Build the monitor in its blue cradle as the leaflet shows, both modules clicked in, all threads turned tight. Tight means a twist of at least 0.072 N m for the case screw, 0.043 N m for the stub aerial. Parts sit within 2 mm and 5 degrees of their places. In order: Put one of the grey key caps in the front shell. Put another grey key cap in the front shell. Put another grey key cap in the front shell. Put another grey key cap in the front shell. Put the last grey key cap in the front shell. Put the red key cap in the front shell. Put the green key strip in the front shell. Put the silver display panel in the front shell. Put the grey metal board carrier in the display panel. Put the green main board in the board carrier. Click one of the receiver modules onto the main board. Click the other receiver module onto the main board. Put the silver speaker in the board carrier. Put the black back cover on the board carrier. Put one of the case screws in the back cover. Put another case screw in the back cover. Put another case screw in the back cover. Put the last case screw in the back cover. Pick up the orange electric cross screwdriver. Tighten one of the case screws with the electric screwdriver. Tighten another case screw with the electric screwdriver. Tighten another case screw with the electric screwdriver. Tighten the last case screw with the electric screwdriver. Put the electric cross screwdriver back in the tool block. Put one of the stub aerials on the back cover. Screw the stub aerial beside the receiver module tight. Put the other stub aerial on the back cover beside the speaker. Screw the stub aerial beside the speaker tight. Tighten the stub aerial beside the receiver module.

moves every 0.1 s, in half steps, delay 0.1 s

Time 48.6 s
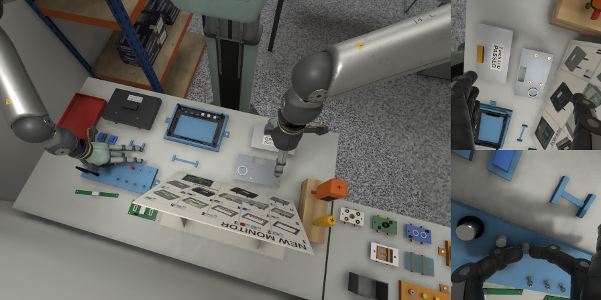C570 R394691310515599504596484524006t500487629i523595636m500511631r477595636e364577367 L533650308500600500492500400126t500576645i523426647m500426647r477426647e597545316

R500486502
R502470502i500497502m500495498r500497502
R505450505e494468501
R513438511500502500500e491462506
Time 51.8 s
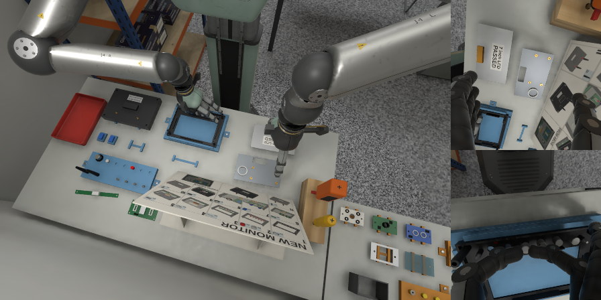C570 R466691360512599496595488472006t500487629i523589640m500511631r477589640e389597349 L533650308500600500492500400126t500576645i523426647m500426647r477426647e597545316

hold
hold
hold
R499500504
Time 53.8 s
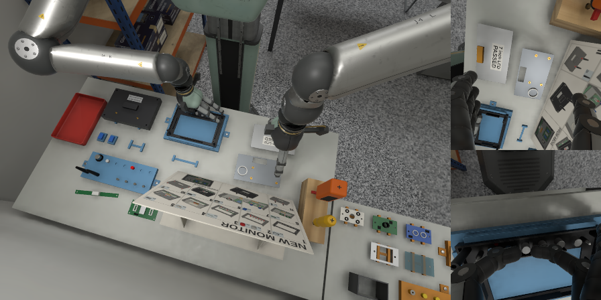C570 R466691360512599496595488472011t500485629i523600632m500514631r477600632e389597349 L533650308500600500492500400126t500576645i523426647m500426647r477426647e597545316

R498478502
R500476502i500501499r500501499
hold
hold
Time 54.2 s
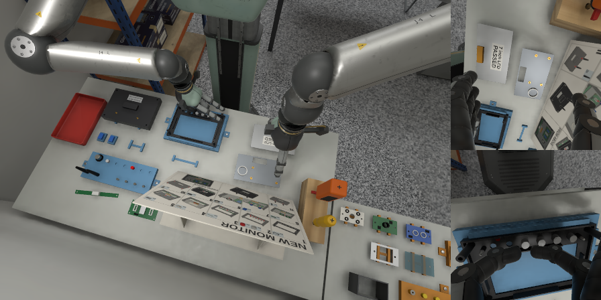C570 R466688361512599496595488473010t500485629i523602630m500513630r477602630e389595348 L533650308500600500492500400126t500576645i523426647m500426647r477426647e597545316

Ri500502498r500502498
Ri500502498r500502498
R494490499t500498499m500502500e497484497
R489472496500502500500
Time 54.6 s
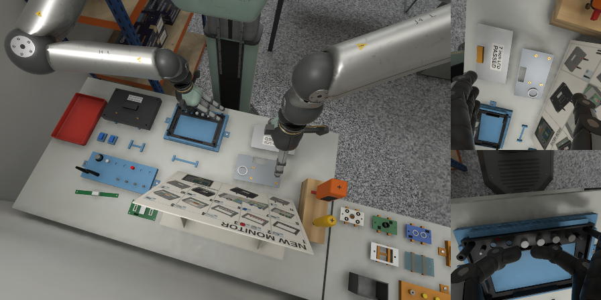C570 R466687360512599496595488472011t500485629i523601631m500514630r477601631e389594347 L533650308500600500492500400126t500576645i523426647m500426647r477426647e597545316

R468468485500508500500
R441478466500514500500t500499500
R420490455500520500500
R411496450500522500500r500503497
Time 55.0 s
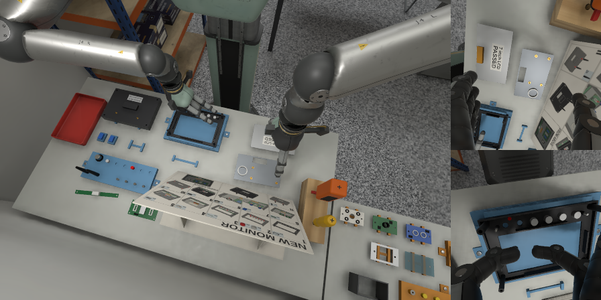C570 R454682353511599495592488463014t500483629i523601631m500515630r477601631e377586354 L533650308500600500492500400126t500576645i523426647m500426647r477426647e597545316

R413500452500522500500
R415500452500520500500
R417498451500520500500e451474556
R415498452500522500500e462474550
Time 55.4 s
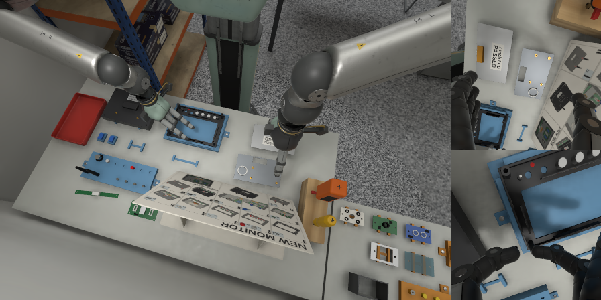C570 R435682342510599494585488449014t500483629i523601631m500515630r477601631e364581368 L533650308500600500492500400126t500576645i523426647m500426647r477426647e597545316

R413500450500522500500e467480546
R415500452500522500500e474488541
R415500452500522500500e481490533
R415498452498522500500e484488528
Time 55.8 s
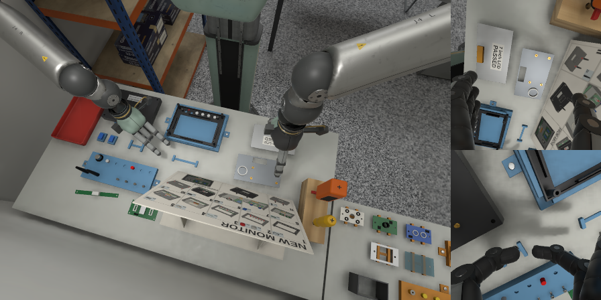C570 R416682331510599492575488435014t500483629i523601631m500515630r477601631e358578378 L533650308500600500492500400126t500576645i523426647m500426647r477426647e597545316

R415498450498522500500e490490519
R415498450500520500500e494490510
R415500450500520500500
R417500451500522500500
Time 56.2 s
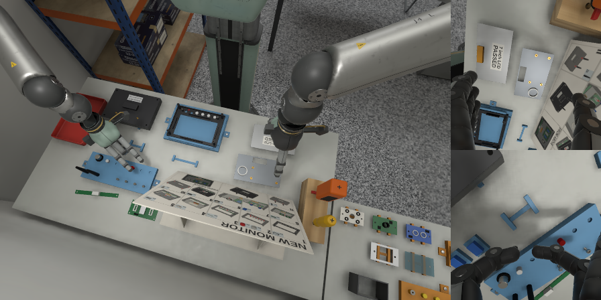C570 R397682320509599491564487424014t500483629i523601631m500515630r477601631e356575381 L533650308500600500492500400126t500576645i523426647m500426647r477426647e597545316

R430508461498518500500
R453522474498512500500
R475522487500508502500
R493510495
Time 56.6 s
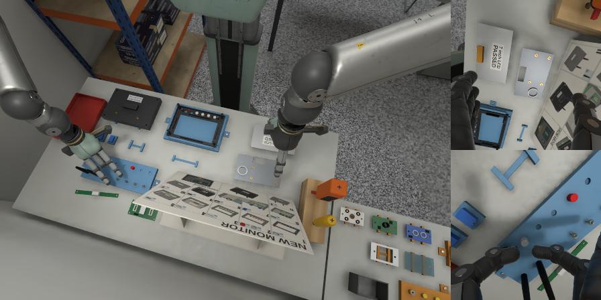C570 R385686313507599490555488417014t500483629i523601631m500515630r477601631e356577380 L533650308500600500492500400126t500576645i523426647m500426647r477426647e597545316

R500500500
hold
hold
hold
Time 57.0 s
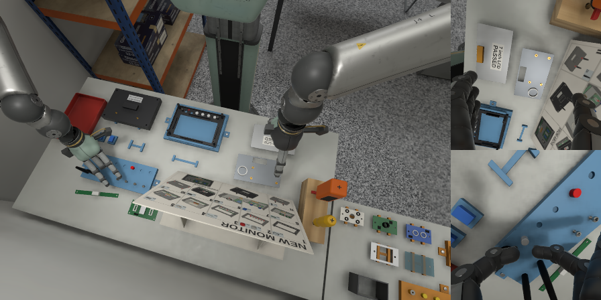C570 R385686313507599490555488417014t500483629i523601631m500515630r477601631e357577380 L533650308500600500492500400126t500576645i523426647m500426647r477426647e597545316

hold
R502498502
hold
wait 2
R502510502
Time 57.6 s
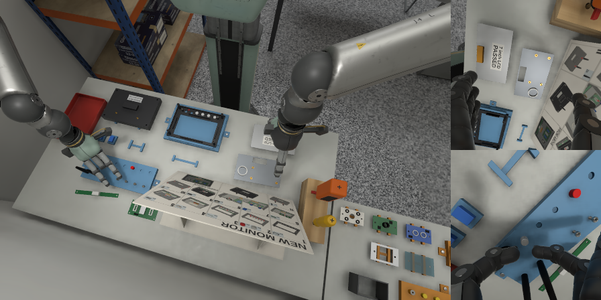C570 R386686313507599490555488417014t500483629i523601631m500515630r477601631e357577380 L533650308500600500492500400126t500576645i523426647m500426647r477426647e597545316

R502522500
R502522502
R502516502
hold
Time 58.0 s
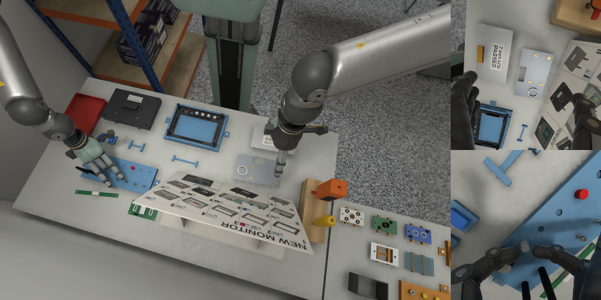C570 R386691312507599490555488417014t500483629i523601631m500515630r477601631e358580378 L533650308500600500492500400126t500576645i523426647m500426647r477426647e597545316

R500502502
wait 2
Rt500502500i500502498m500498500r500502498
Rt500505500m500495500
hold
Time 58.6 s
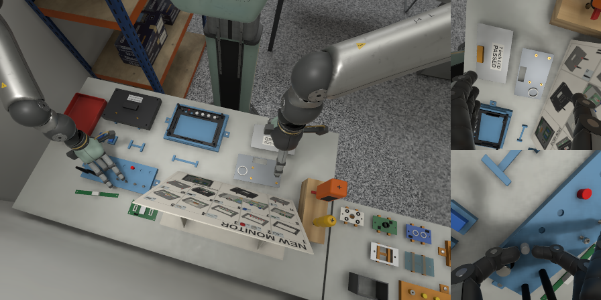C570 R386691312507599490555488417009t500486629i523600631m500512631r477600631e358580378 L533650308500600500492500400126t500576645i523426647m500426647r477426647e597545316

Rt500504500m500495500
Rt500504500m500495500
Rt500500499i500502498m500497498r500502498
Ri500499501m500497497r500499501
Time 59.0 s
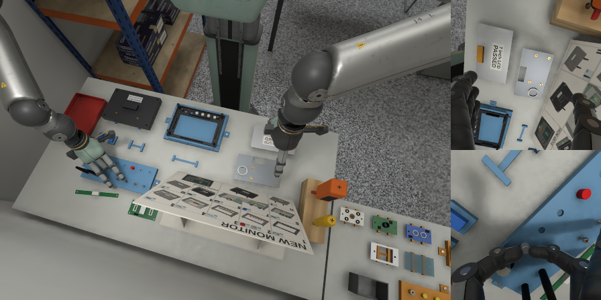C570 R386691312507599490555488417006t500487629i523600632m500511631r477600632e358580378 L533650308500600500492500400126t500576645i523426647m500426647r477426647e597545316

Ri500497502r500498502
Rt500503499i500497502m500496499r500497502
Ri500498502r500497502
Ri500494504
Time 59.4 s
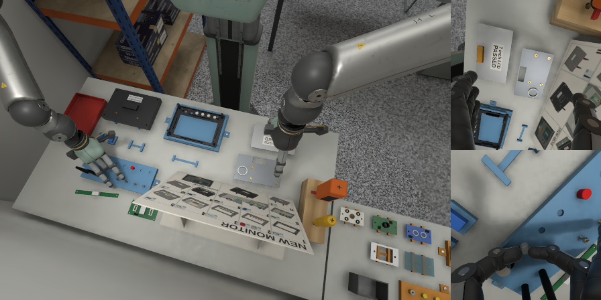C570 R386691312507599490555488417006t500487629i523597634m500510631r477596635e358580378 L533650308500600500492500400126t500576645i523426647m500426647r477426647e597545316

R500496502r500495503
R500486502
R502472502500498500500i500497502m500496498r500495504
R508456506498486500500
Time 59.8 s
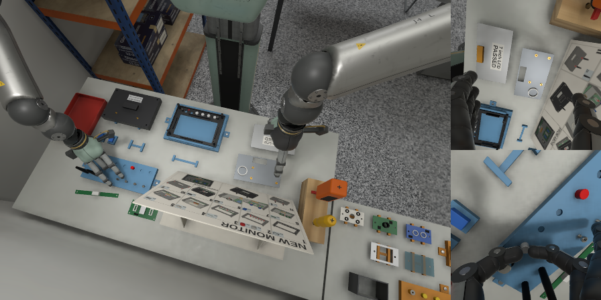C570 R386687313507599490557488419005t500487629i523590639m500510631r477591638e357579379 L533650308500600500492500400126t500576645i523426647m500426647r477426647e597545316

R517448513498472500500e495468503
R529464520500452500500r500500499
R539484526500434500500r500502498
R542498530500428500500r500501499
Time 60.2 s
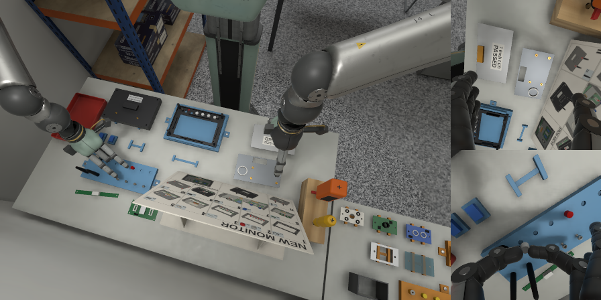C570 R392681316510599492580487442005t500487629i523589639m500510631r477590639e356574380 L533650308500600500492500400126t500576645i523426647m500426647r477426647e597545316

R544498529500424500500r500499501
R544498531500426500500
R546498531500426500500e512488473
R544498529500426500500
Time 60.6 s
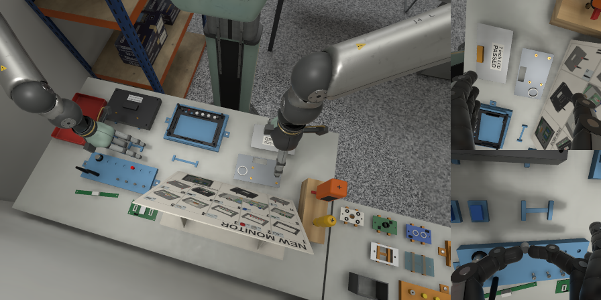C570 R401681323513599499599487494005t500487629i523589639m500510631r477589639e357572377 L533650308500600500492500400126t500576645i523426647m500426647r477426647e597545316

R544498529500424500500
R544498529502426500500
R546498531502426500500
R544498531500426500500e523488464
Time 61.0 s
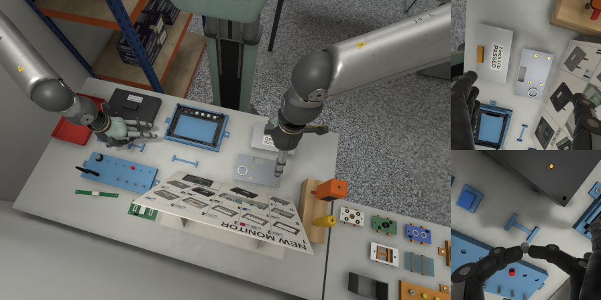C570 R411681329511599507586487550005t500487629i523589639m500510631r477589640e361570371 L533650308500600500492500400126t500576645i523426647m500426647r477426647e597545316

R542500530500428500500e525490464
R544500529500428500500e528490461
R546500531500426498500
R544498529500426498500
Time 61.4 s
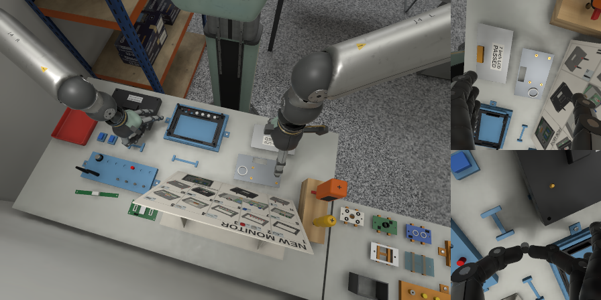C570 R422681336506599512539487591005t500487629i523589639m500510631r477589640e367568362 L533650308500600500492500400126t500576645i523426647m500426647r477426647e597545316

R544498531500426500500
R544498531500426500500
R544498531500426500500e545492453
R544498533500426500500
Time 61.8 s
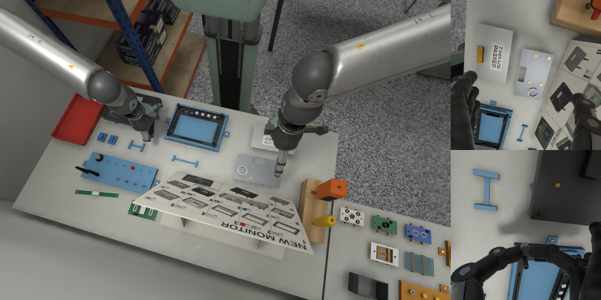C570 R430681342499599513490487599005t500487629i523589639m500510631r477589640e375567353 L533650308500600500492500400126t500576645i523426647m500426647r477426647e597545316

R544498531500426500500
R544498531500428500500
R544500531500426498500
R544500533500426498500
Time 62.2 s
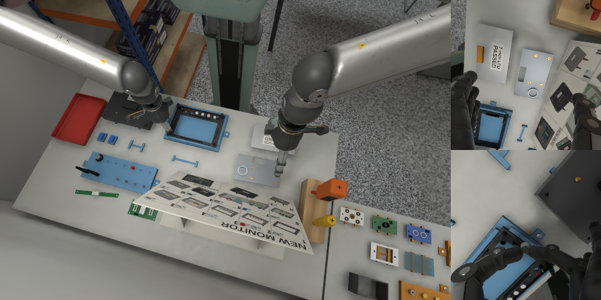C570 R440681348492599511438487578005t500487629i523589639m500510631r477589640e386567344 L533650308500600500492500400126t500576645i523426647m500426647r477426647e597545316

R542498533500426500500e565496461
R542498532498426500500e571494459
R544500531500426500500
R542500533500428500500
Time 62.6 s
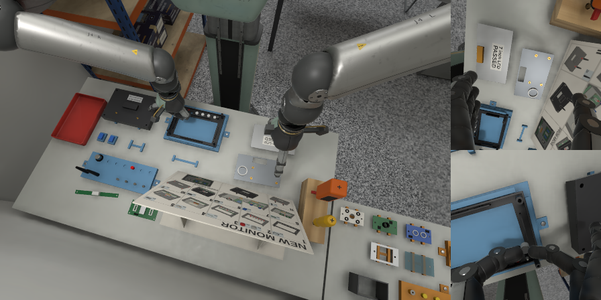C570 R451681355487599504404486525005t500487629i523589639m500510631r477589640e402567336 L533650308500600500492500400126t500576645i523426647m500426647r477426647e597545316

R542498533500426498500
R542504532500426498500
R540514530500430500500
R526534523500454500500
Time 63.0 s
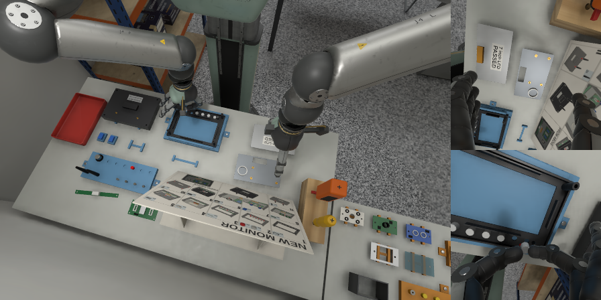C570 R459682361487599498404487477005t500487629i523589639m500510631r477589640e417570331 L533650308500600500492500400126t500576645i523426647m500426647r477426647e597545316

R511546512500480500500
R501532506
hold
hold
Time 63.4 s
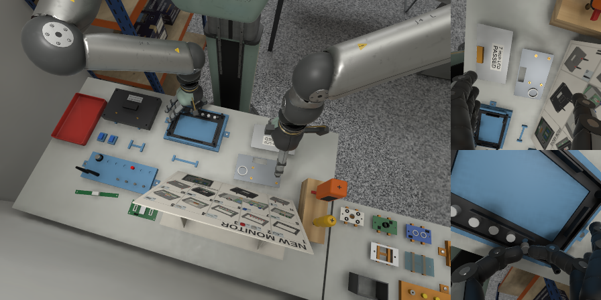C570 R460689362487599497406487468005t500487629i523589639m500510631r477589640e420576331 L533650308500600500492500400126t500576645i523426647m500426647r477426647e597545316

hold
R500504500
R500510498
R498510498
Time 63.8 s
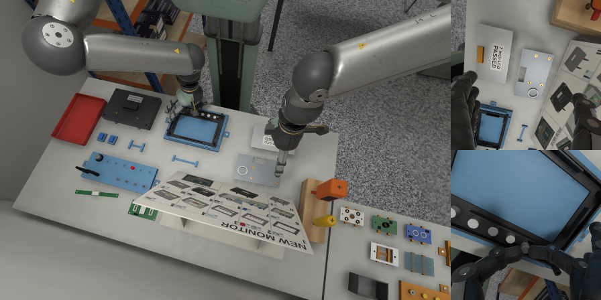C570 R461690362487599497406487468005t500487629i523589639m500510631r477589640e420577331 L533650308500600500492500400126t500576645i523426647m500426647r477426647e597545316

R498506500
hold
hold
Rt500502499m500497498
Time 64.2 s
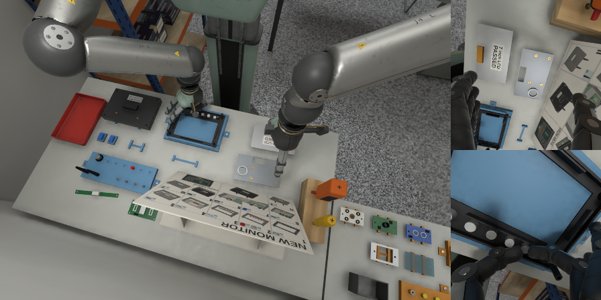C570 R461691361487599497406487468005t500487629i523589639m500510631r477589640e420577331 L533650308500600500492500400126t500576645i523426647m500426647r477426647e597545316

Rt500501500m500499500
Rt500499500m500501500
hold
Rt500498500m500502500
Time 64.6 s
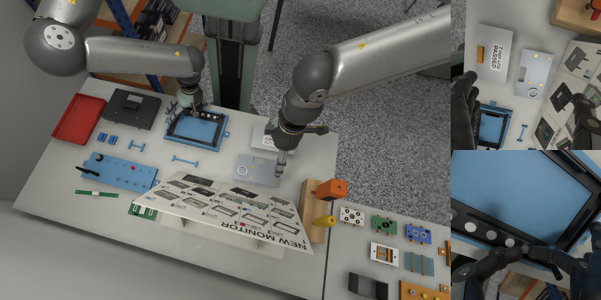C570 R461691361487599497406487468006t500486629i523589639m500510630r477589640e420577331 L533650308500600500492500400126t500576645i523426647m500426647r477426647e597545316

Rt500498500
Rt500498500m500503501
Rm500503501
R498498502m500503501
R498486502m500503501
R498476502
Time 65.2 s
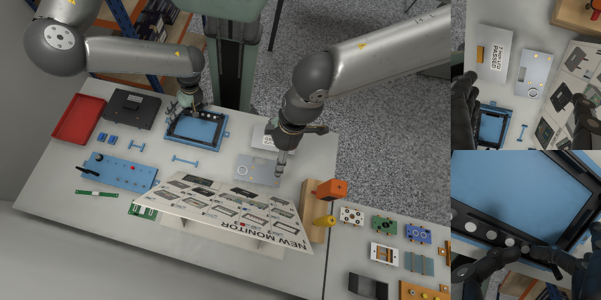C570 R461690361487599497406487468012t500484629i523589639m500514631r477589640e420576331 L533650308500600500492500400126t500576645i523426647m500426647r477426647e597545316

R498482502i500506496m500501500r500506496
Ri500509493m500499500r500510493
Ri500510492r500510492
Ri500508494r500507494
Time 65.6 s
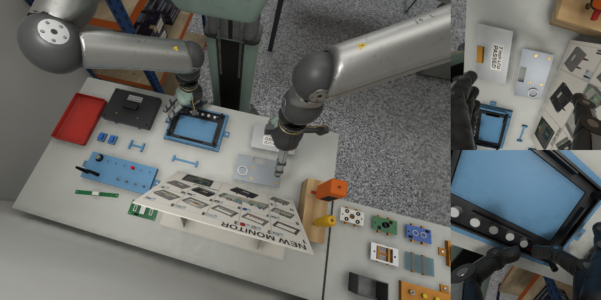C570 R461688361487599497406487468012t500484629i523597634m500514631r477598633e420575331 L533650308500600500492500400126t500576645i523426647m500426647r477426647e597545316

Ri500505496r500504496
Rr500504496
hold
R497500503i500502498
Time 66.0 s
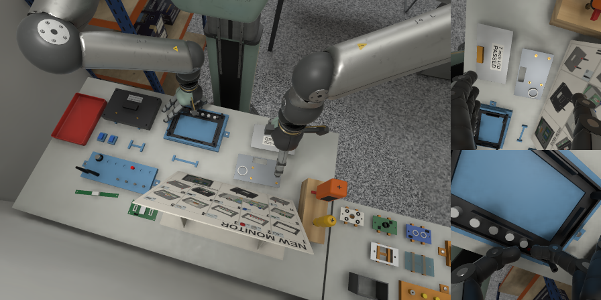C570 R460688361487599497406487468012t500484629i523599632m500514631r477598634e420575331 L533650308500600500492500400126t500576645i523426647m500426647r477426647e597545316

Ri500503498
hold
Ri500504497r500504497
hold
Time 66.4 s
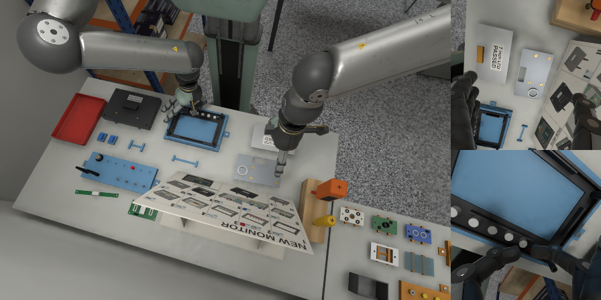C570 R460688362487599497406487468012t500484629i523602630m500514631r477597634e419575331 L533650308500600500492500400126t500576645i523426647m500426647r477426647e597545316

R498488502t500499500m500502500
R498466500r500504496
R484458485498514498500
R463464461498538498500r500504497
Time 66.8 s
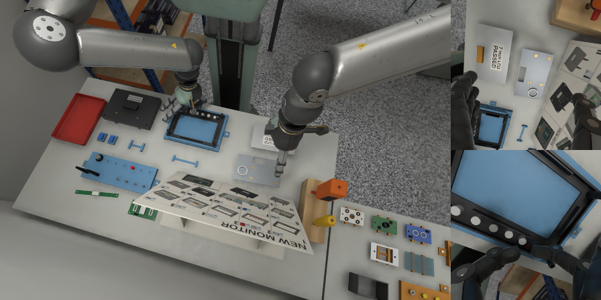C570 R460683361487599497406487469014t500483629i523601630m500515631r477600632e417570331 L533650308500600500492500400126t500576645i523426647m500426647r477426647e597545316

R444478443500556498500r500503498e408458527
R433490431500566498500r500503497e403470534
R433498429498568498500e408484539
R433500429498570498500r500502498e419490541
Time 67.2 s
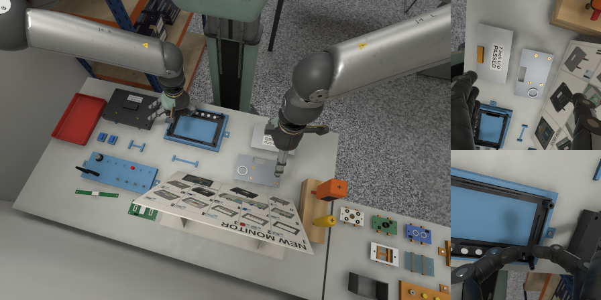C570 R447679348488599501401488512014t500483629i523601630m500515631r477601631e397563338 L533650308500600500492500400126t500576645i523426647m500426647r477426647e597545316

R435498429498570498500e435490537
R435498429498568498500
R435498429498566498500
R433502431498568498500
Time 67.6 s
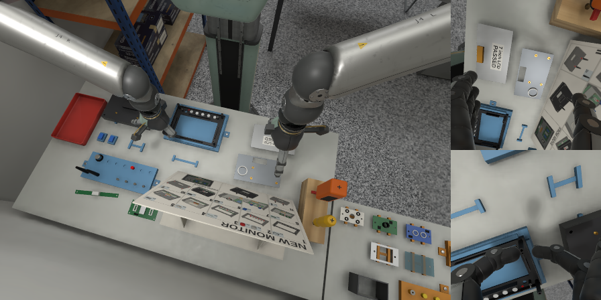C570 R433679332491599505421490561014t500483629i523601630m500515631r477601631e383562346 L533650308500600500492500400126t500576645i523426647m500426647r477426647e597545316

R433498431498568498500
R433498431498568498500
R436502433498566498500
R436508433498566498500
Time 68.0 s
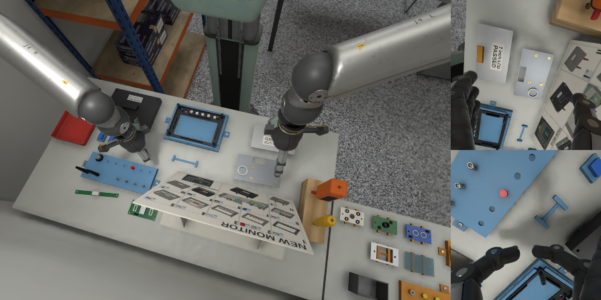C570 R418679316496600507462492592014t500483629i523601630m500515631r477601631e377564351 L533650308500600500492500400126t500576645i523426647m500426647r477426647e597545316

R449520448498550498500
R473536471498528498500
R492536492498510500500
R500516500e510510490
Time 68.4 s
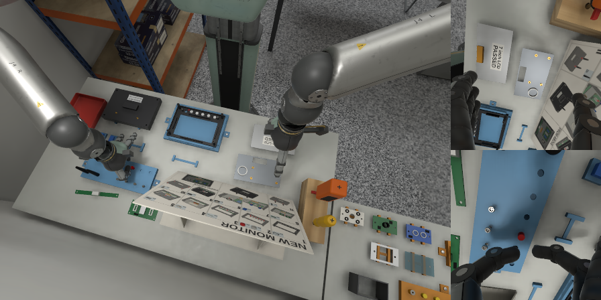C570 R409685306499600507493493599014t500483629i523601630m500515631r477601631e377570351 L533650308500600500492500400126t500576645i523426647m500426647r477426647e597545316

R500502502e505498497
Re503498497
hold
hold
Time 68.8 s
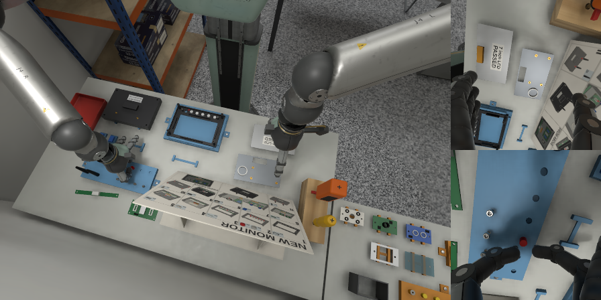C570 R409686306499600507493493600014t500483629i523601630m500515631r477601631e378570351 L533650308500600500492500400126t500576645i523426647m500426647r477426647e597545316

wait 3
R500498502
hold
hold
R500508500
R498520500
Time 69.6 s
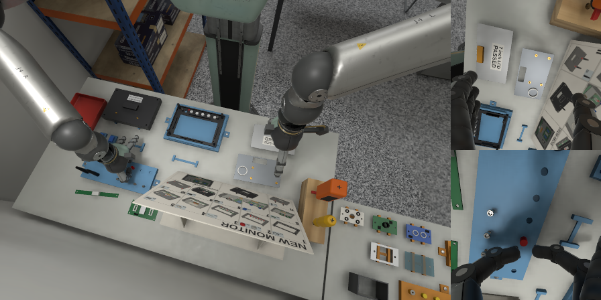C570 R409687306499600507493493600014t500483629i523601630m500515631r477601631e378570351 L533650308500600500492500400126t500576645i523426647m500426647r477426647e597545316

R498522502
R500516502
hold
hold
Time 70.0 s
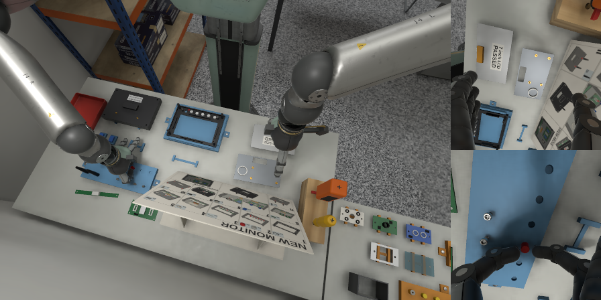C570 R409691306499600507493493599014t500483629i523601630m500515631r477601631e379573350 L533650308500600500492500400126t500576645i523426647m500426647r477426647e597545316

hold
hold
Rt500502500m500498500r500501499
Rt500505500m500494500
hold
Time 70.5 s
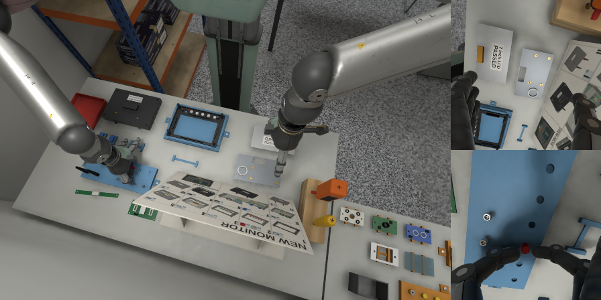C570 R409691306499600507493493599011t500485629i523601630m500513631r477601631e379573350 L533650308500600500492500400126t500576645i523426647m500426647r477426647e597545316

Rt500505500m500494500r500502498
Rt500499499m500499499
Rt500501498i500499500m500496497r500501499
Ri500497502m500496497r500499501
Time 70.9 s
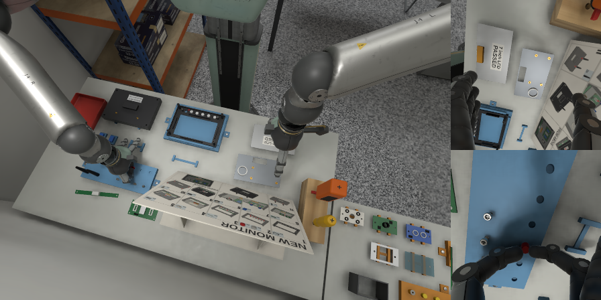C570 R409691306499600507493493600006t500487629i523599632m500510631r477599632e379573350 L533650308500600500492500400126t500576645i523426647m500426647r477426647e597545316

R498500502t500502499i500497503m500496498r500497502
Ri500499501r500497502
Ri500499500r500498502
Rr500495504
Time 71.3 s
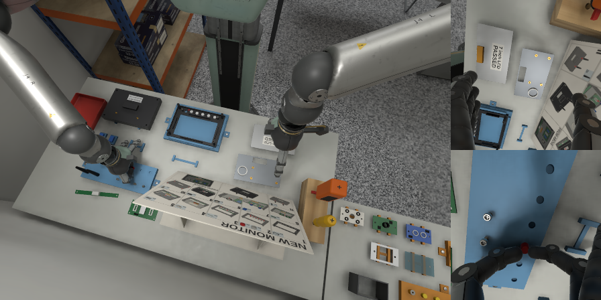C570 R409691306499600507493493599006t500487629i523596635m500510630r477596634e379573350 L533650308500600500492500400126t500576645i523426647m500426647r477426647e597545316

hold
Ri500495503r500498502
R500492502
R500480502r500502498
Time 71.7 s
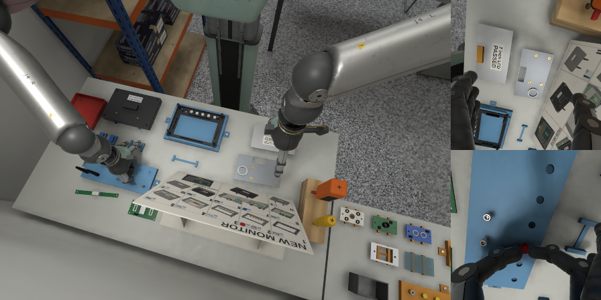C570 R409690306499600507493493599006t500487629i523591638m500510630r477593637e379572350 L533650308500600500492500400126t500576645i523426647m500426647r477426647e597545316

R501460504
R501442506
R515440523
R538458551
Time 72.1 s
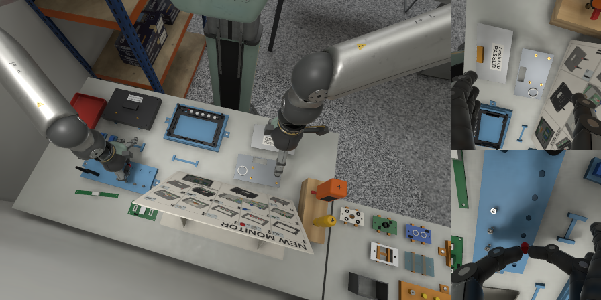C570 R411680308499600506493493600006t500486629i523590639m500510630r477590639e376566353 L533650308500600500492500400126t500576645i523426647m500426647r477426647e597545316

R553476570
R558488575e497496503 Le497500497
R559496579e502498498
R561500580
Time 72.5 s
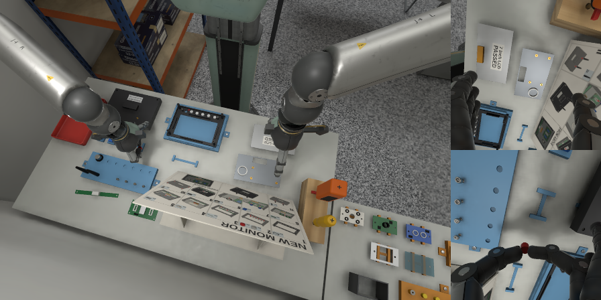C570 R423676324499600506493494600006t500486629i523590639m500510630r477590639e374564354 L533650308500600500492500400126t500576645i523426647m500426647r477426647e597545316

R561500579
R561500579
R561498579
R561498580e531516474
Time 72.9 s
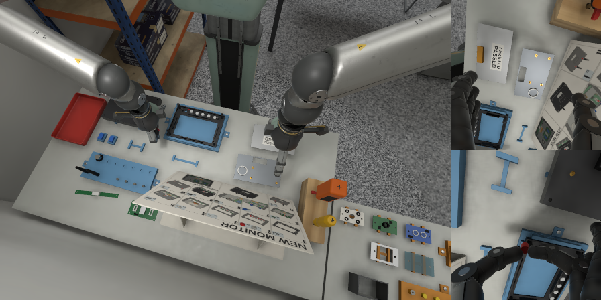C570 R437677341499600506493493600006t500486629i523590639m500510630r477590639e377568351 L533650308500600500492500400126t500576645i523426647m500426647r477426647e597545316

R561498579e542516468
R561500579e549520464
R556512575
R549532565
